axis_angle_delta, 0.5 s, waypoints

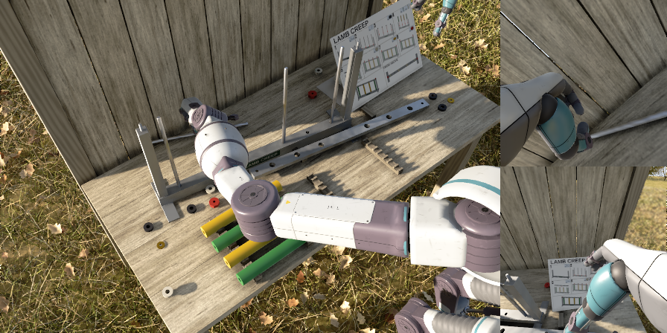R 637 -362 432, 19 42 -89, 91 -42 0, 119, tips 21 -14 152, 30 130 154, 6 130 154. L 1047 306 86, 34 10 -94, -93 19 -31, 7, tips 24 -39 133, 26 -78 135, 8 -55 93. Base. Camera -1 826 1326, 49 -36 -80, -63 -78 -4

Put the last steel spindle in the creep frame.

right position: 0.0 0.0 0.0; rotation: 0.98 -0.09 0.19 0.1; thumb: 0.0 0.0 0.0; index: 0.0 0.0 0.0; middle: 0.0 0.0 0.0
left position: 1.0 -1.7 -6.0; rotation: 0.76 0.45 -0.47 27.3; gripper: 0.7; thumb: 0.0 0.0 0.0; index: 0.0 0.0 0.0; middle: 0.0 0.0 0.0
base: 0.0 0.0 0.0
